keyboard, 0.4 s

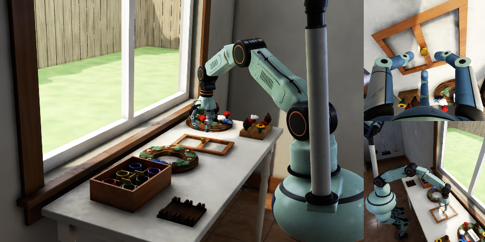R 131 620 1902, 0 100 1, -33 -1 95, 49, tips 0 -33 146, 28 16 146, -28 17 147. Base. Camera 716, 1 30 95, 100 -4 0

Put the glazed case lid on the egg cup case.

> f4 w1 x1
